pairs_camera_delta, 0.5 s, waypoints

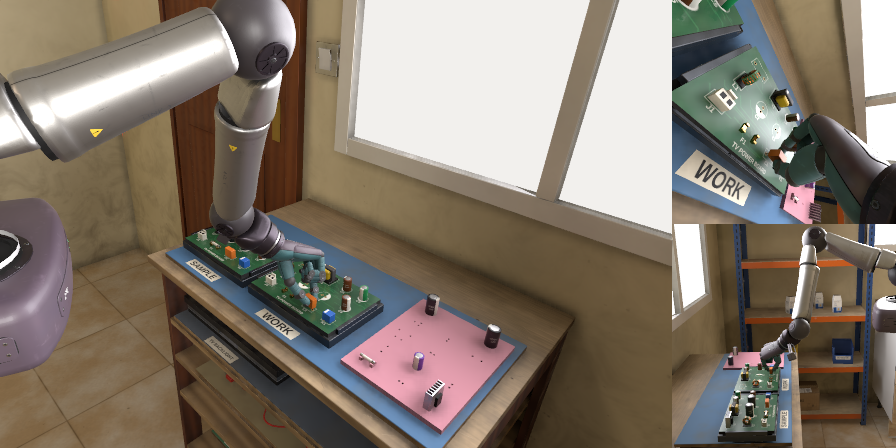R -51 145 908, 31 94 12, 68 -31 66, 1, tips 16 34 124, 17 56 126, 7 45 63, -10 43 56, -22 42 51. Camera 1407, 6 -89 -45

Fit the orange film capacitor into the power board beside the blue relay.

position x=-2 y=+6 z=+4 grip=-1 thumb thumb_x=+2 thumb_y=+11 thumb_z=-3 index index_x=+2 index_y=-12 index_z=-5 ring ring_x=+0 ring_y=+0 ring_z=+0 little little_x=+1 little_y=+0 little_z=+0
